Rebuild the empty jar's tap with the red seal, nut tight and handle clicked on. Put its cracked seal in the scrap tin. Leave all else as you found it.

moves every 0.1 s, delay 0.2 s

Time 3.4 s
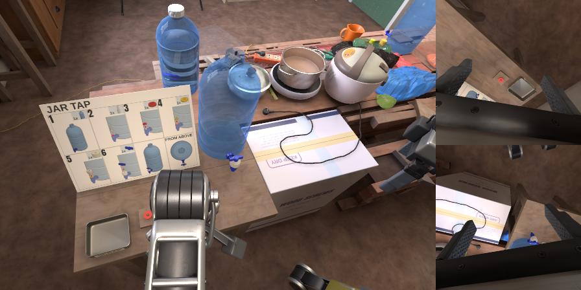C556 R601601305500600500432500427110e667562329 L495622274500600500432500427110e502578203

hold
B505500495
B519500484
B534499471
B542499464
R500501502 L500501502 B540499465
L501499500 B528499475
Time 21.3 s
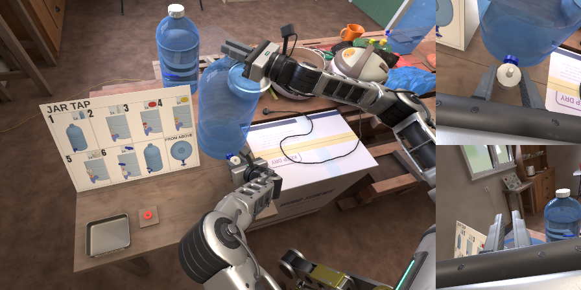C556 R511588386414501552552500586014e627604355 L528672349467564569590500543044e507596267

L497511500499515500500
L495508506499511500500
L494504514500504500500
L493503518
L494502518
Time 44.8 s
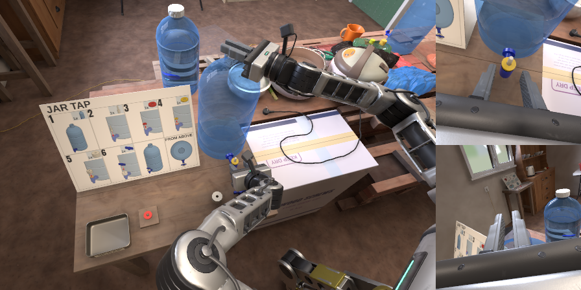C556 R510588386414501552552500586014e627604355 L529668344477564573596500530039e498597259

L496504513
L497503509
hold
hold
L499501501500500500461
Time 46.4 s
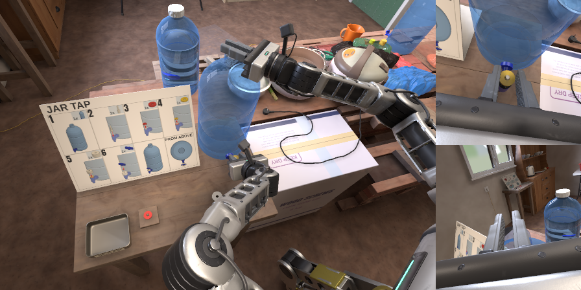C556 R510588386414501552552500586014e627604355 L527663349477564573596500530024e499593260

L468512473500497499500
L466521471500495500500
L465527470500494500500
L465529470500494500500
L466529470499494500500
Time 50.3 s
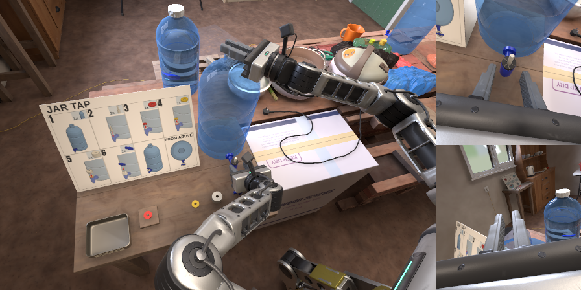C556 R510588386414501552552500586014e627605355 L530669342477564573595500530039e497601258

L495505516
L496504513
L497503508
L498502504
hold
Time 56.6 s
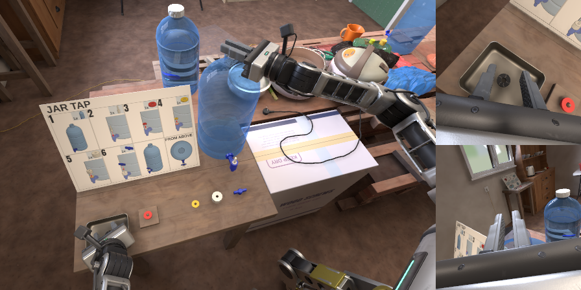C556 R510588386414501552552500586014e627604355 L433678291455571554577500564039e479605202

L538501516503505502500
L544504519503506502500
L541504518503505502500
L535503515503504502500
L524503511502503501500
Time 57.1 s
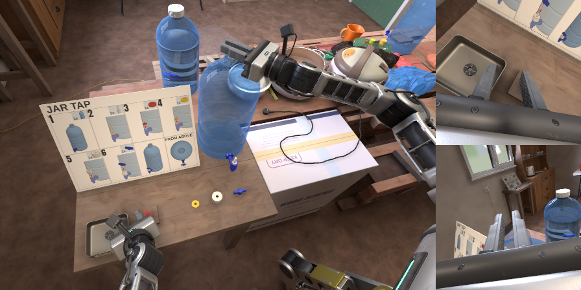C556 R510588386414501552552500586014e627604355 L453676300457566561582500558039e479608202

L513503507502502500500
L506503504501501500500
hold
hold
hold
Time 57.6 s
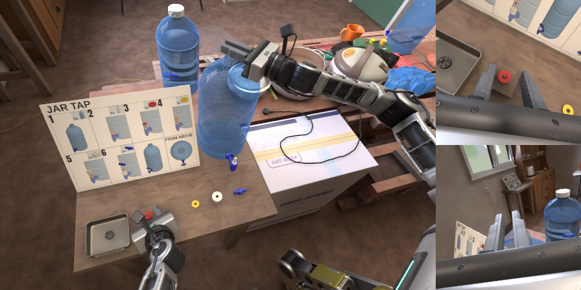C556 R510588386414501552552500586014e627604355 L461676303458564564583500555039e479611203

hold
L496507504
L494513506499500500500
L495518507
L495518506
L497515504
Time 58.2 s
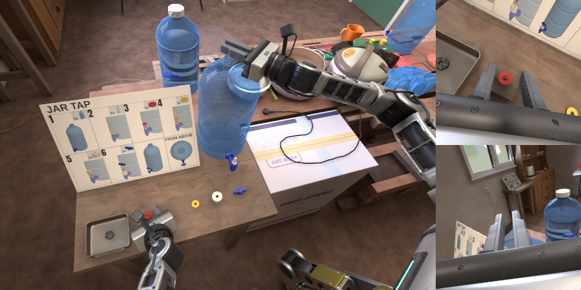C556 R510588386414501552552500586014e627604355 L459680305458564564583500555039e479613206

L498510502
hold
hold
L499502501500500500477
hold
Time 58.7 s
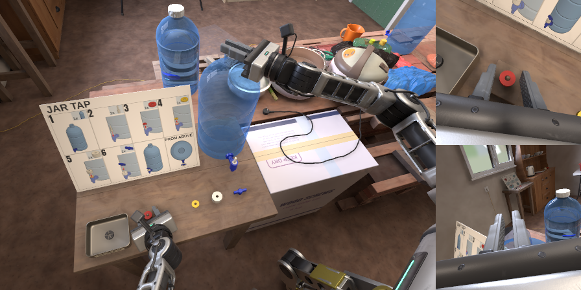C556 R510588386414501552552500586014e627604355 L458684305458564564583500555039e479615207

hold
hold
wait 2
L499492502e499492500
L501483502e498485499
L507481504e499489500
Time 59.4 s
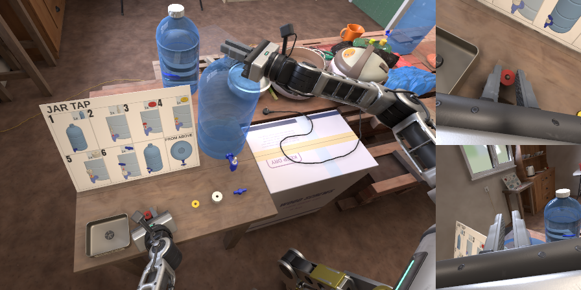C556 R510588386414501552552500586014e627604355 L458683305458564564584500555023e479614207

L515483506
L528485511
L540487516
L545487518
L546488518
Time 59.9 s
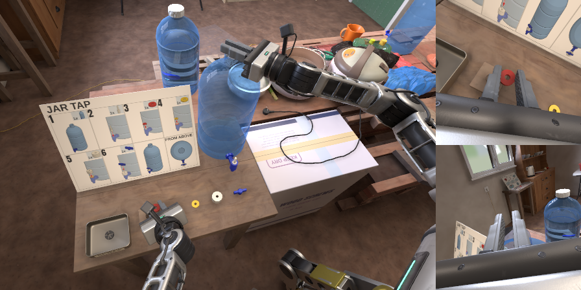C556 R510588386414501552552500586014e627604355 L471673310458564564583500555023e479610210

L546488518
L546488518e506495535
L546488519e508495537
L546490520499502500500
L545492523499505499500
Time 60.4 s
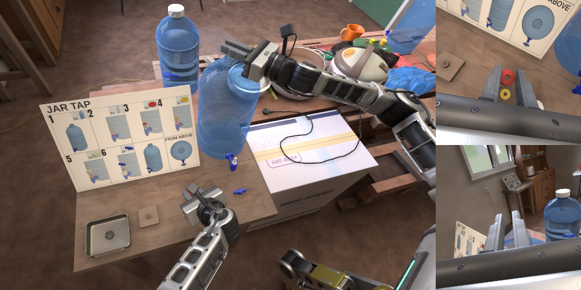C556 R510588386414501552552500586014e627604355 L496665320458564564583500555023e481609228

L544495526500508499500
L542498529500511500500
L540501531500513500500
L534502528500512500500
L528501523500510500500
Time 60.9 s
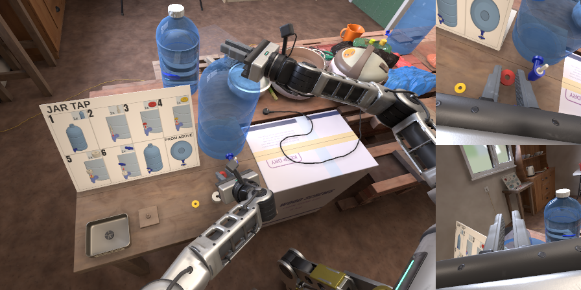C556 R510588386415501552552500585014e627604355 L520662335469564570591500541023e489609246

L519501516500507499500
L511501510500505499500
L504502506
hold
hold
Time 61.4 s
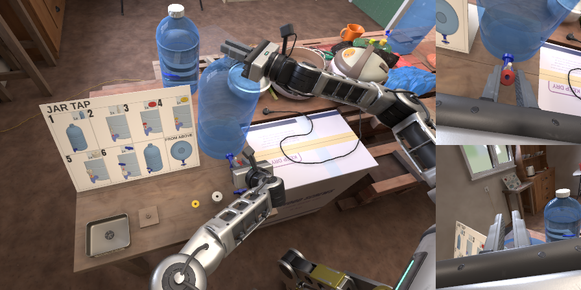C556 R510588386415501552552500585014e627604355 L530662343478564573596500529023e493610253

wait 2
L497502508
L495503515
L495503516
L496503514
L497504510
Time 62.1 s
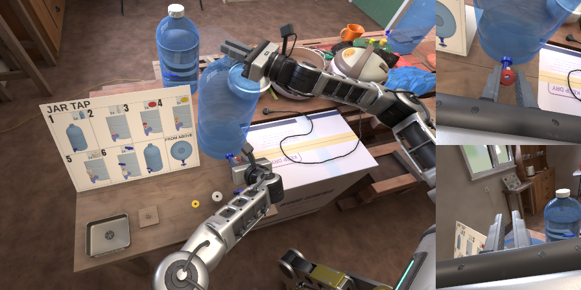C556 R510588386415501552552500585014e627604355 L528662346477564573596500529023e494610255

L498506505
L499508502
L499510502
hold
hold
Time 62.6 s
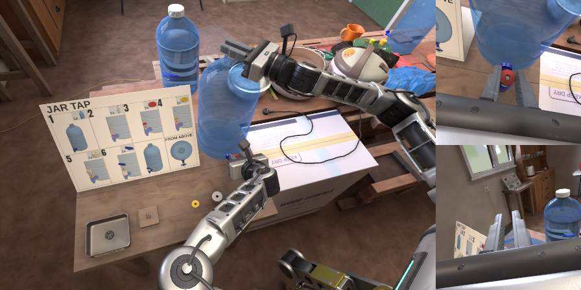C556 R510588386415501552552500585014e627604355 L528665349478564573596500529023e495612256

L500502501
hold
hold
hold
L499508502
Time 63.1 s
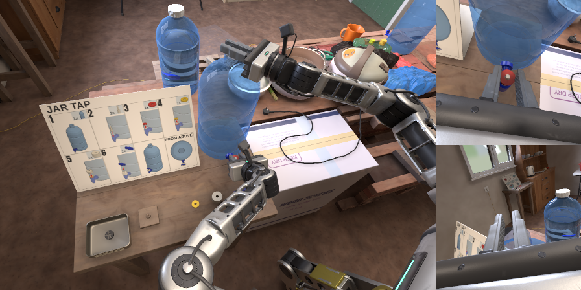C556 R510588386415501552552500585014e627604355 L528666349478564573596500529023e495612256

L499514502
L499515501
L499511501
L499507501
L499503502499500500516
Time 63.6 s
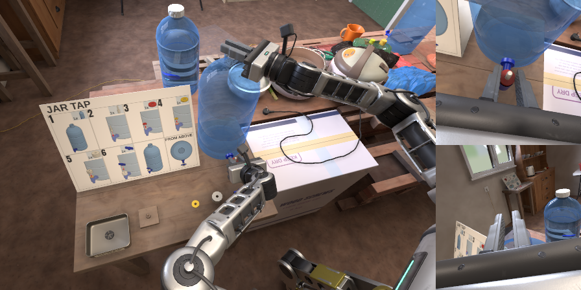C556 R510588386415501552552500585014e627604355 L528671349478564573596500529023e496615256

hold
hold
hold
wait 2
L501501493
L503500484
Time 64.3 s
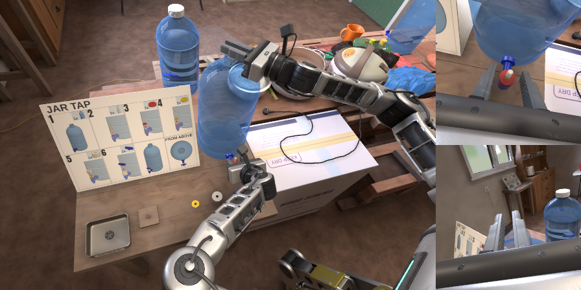C556 R510588386415501552552500585014e627604355 L528671349477565573596500529039e496615256

L500501477500499500500
L494503473500498500500
L482508472500497500500
L471512474500496500500
L464514475499495499500
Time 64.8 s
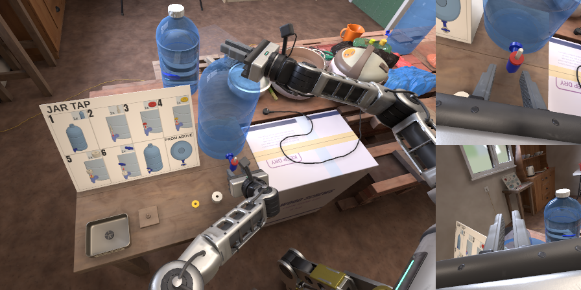C556 R510588386415501552552500585014e627604355 L526671336475564573595500532039e490616247

L461514475499494499500e484498469
L461514475500494500500e486499468
L463514475500495500500
L467513478499495500500
L473510483499496500500
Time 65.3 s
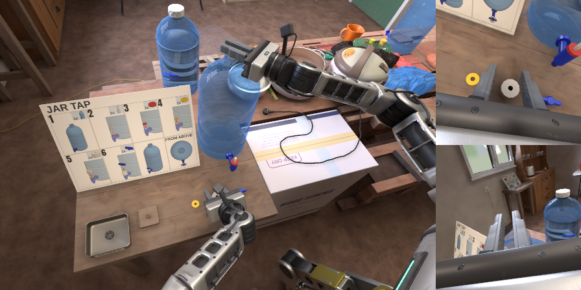C556 R510588386415501552552500586014e627604355 L506678320468564570591500541039e482616229

L482508489
L488506494500498500500
L494503498
hold
hold
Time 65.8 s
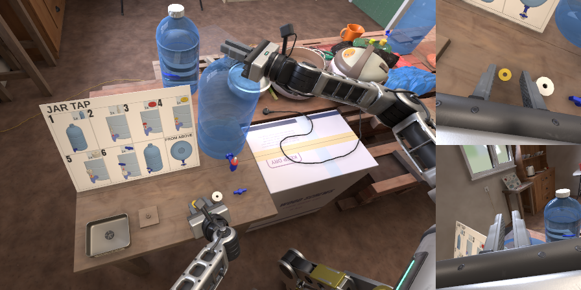C556 R510588386414501552552500586014e627604355 L497681314465564568589500546039e481617221

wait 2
L497507506
L496513510
L496517510
L495518509
L497514506
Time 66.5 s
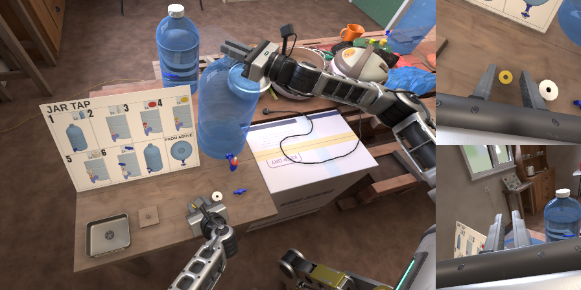C556 R510588386414501552552500586014e627604355 L496685316465564568589500546039e482619224

L499510502
hold
L499503501
hold
L499502501499500500461
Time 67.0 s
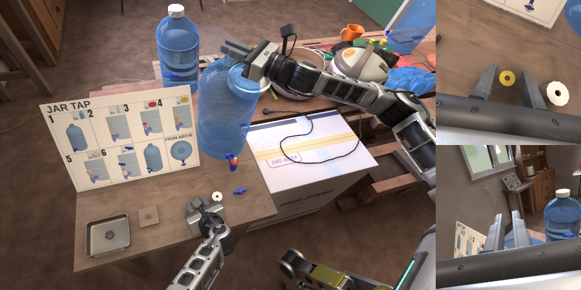C556 R510588386414501552552500586014e627604355 L495689318465564568589500546039e482621225

hold
hold
hold
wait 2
L500493502
L501483502
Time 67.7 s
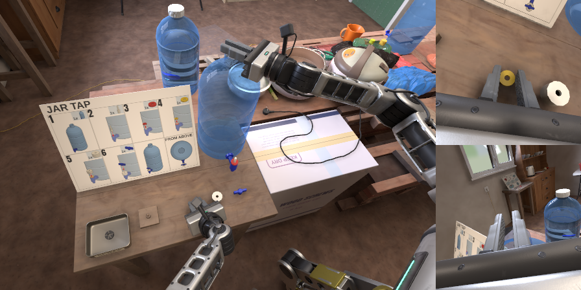C556 R510588386415501552552500586014e627604355 L495690318465564568589500546024e482621225

L506474504
L513469507
L523466511
L530466515
L533469519500502500500
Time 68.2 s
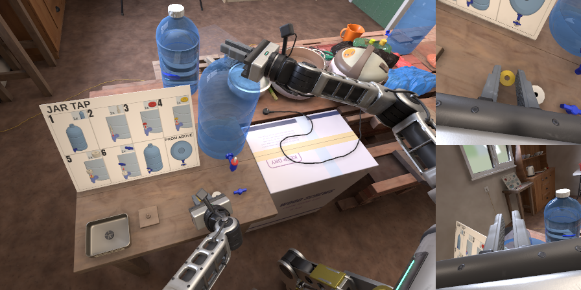C556 R510588386415501552552500586014e627604355 L502674320465564568589500546024e482614228

L535475524500504500500e511487531
L537484529500507500500e515490534
L536493532500508500500e517494533
L532498531500508499500e517500528
L526501526500507499500e515502522
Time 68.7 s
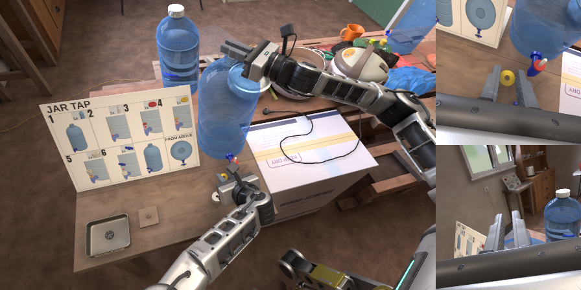C556 R510588386415501552552500585014e627604355 L521662334471564571593501537024e488608246

L517502518500505500500
L509502511500503500500
L504501506
hold
hold
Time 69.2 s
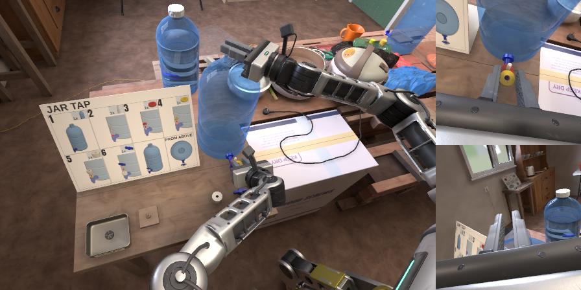C556 R510588386415501552552500585014e627604355 L530662343477564573595500530024e493609253

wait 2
L497503509499501500500
L495503516
L495503517
L496503514
L497505510
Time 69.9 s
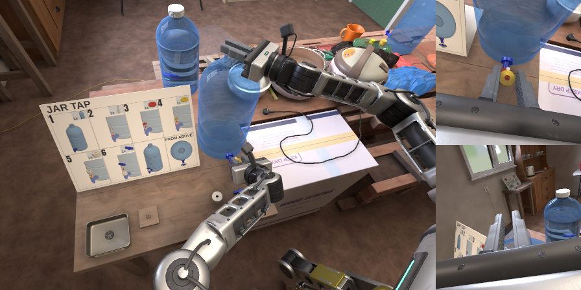C556 R510588386415501552552500585014e627604355 L528662347478565573596500529024e495609255

L498506505
L499508502
L499510502
hold
hold
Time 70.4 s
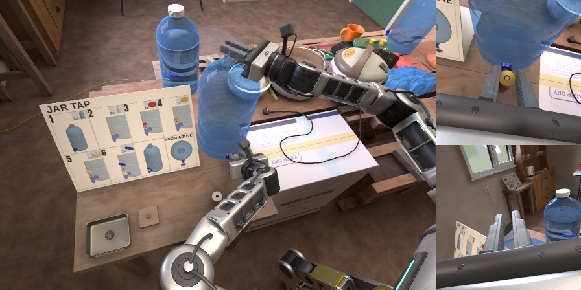C556 R510588386415501552552500585014e627604355 L528665350478564573596500529024e496611256

hold
L499507501
L499512501
L499512502
L499509502
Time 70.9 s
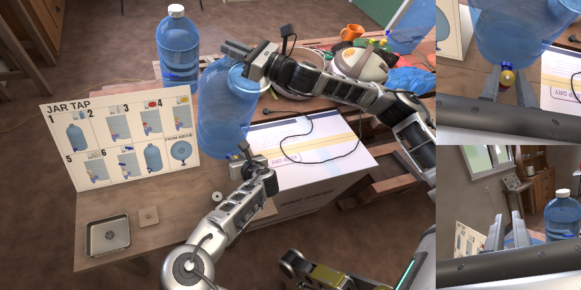C556 R510588386415501552552500585014e627604355 L528667350478565573596500529024e496612256

hold
L499503501500500500515
hold
hold
hold
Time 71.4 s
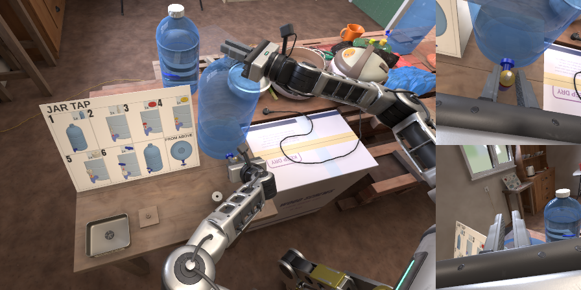C556 R510588386415501552552500585014e627604355 L528670350478564573596500529038e496614256

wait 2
L501500492
L503500481499499500509
L500503472500497499500
L493508467500495500500
L483515464499491500500
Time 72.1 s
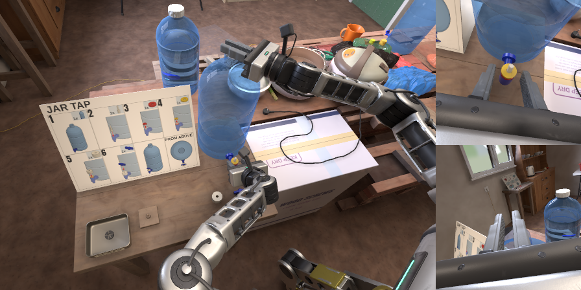C556 R510588386415501552552500585014e627604355 L529669344477564573595500530048e493614252

L474519465499487500500
L473519469500487500500
L477517475500490500500
L484513483499493500500
L490508491499496500500
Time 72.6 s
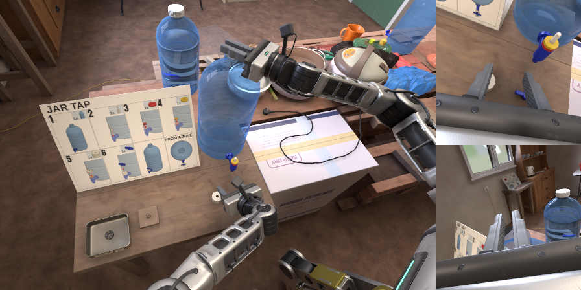C556 R510588386415501552552500585014e627604355 L519677324463564567588500548048e487620241

L495504496500498500500
L498502500500499500500
hold
hold
hold
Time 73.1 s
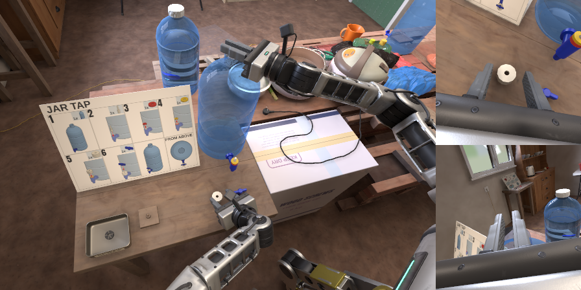C556 R510588386415501552552500585014e627604355 L515680320459564565585500553048e487621239

L496506507
L493512512
L494518510
L497522506
L498519503
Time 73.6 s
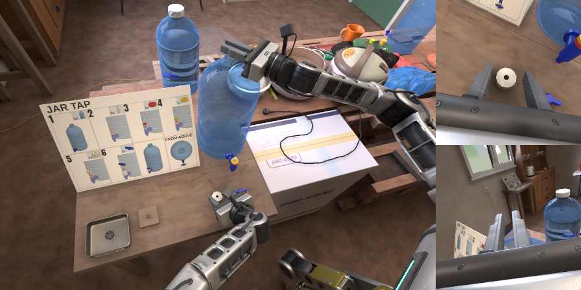C556 R510588386415501552552500585014e627604355 L514684323459564565585500553048e488623240

L499512502
L499506501
L499503501
hold
L499502501500500500460
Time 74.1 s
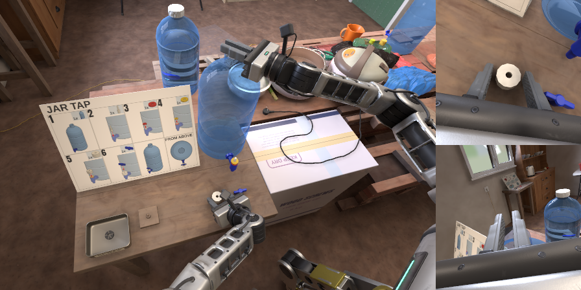C556 R510588386415501552552500585014e627604355 L513689323459564565585500553048e489626240

L499502501500500500460
L499501501499500499460
hold
L500501502500500500500
hold
hold
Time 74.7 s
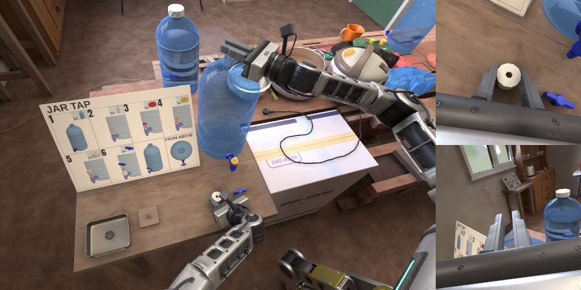C556 R510588386415501552552500585014e627604355 L513689323460565565585500553034e489626240

L499502501
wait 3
L499491501
L500480502
L507469506e498481507
L515461510e502477515
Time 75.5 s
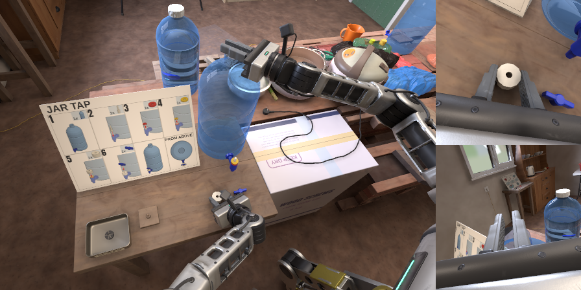C556 R510588386415501552552500585014e627604355 L513686323460564565585500553034e488623240

L522458514499498500500
L526461518500495500500
L527471524500490500500
L526483527500485500500
L524493526500483500500
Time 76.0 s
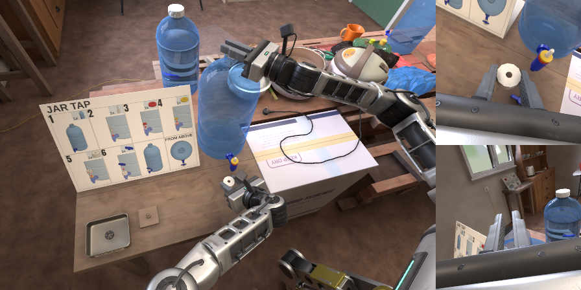C556 R510588386415501552552500585014e627604355 L524665330456564563582500557034e495614254

L520500523500483500500
L513502518500487500500
L508502511500492500500
L503501506
hold
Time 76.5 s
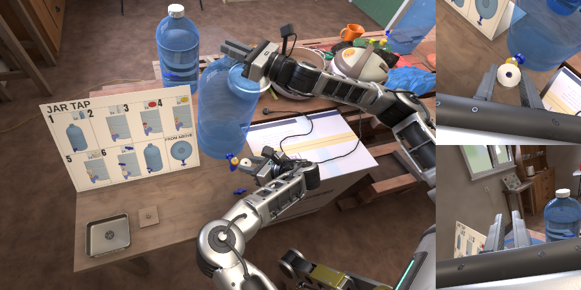C556 R510588386415501552552500585014e627604355 L534662342440564548563500578034e513617271

hold
hold
hold
L493502507
L486502512
L482503515
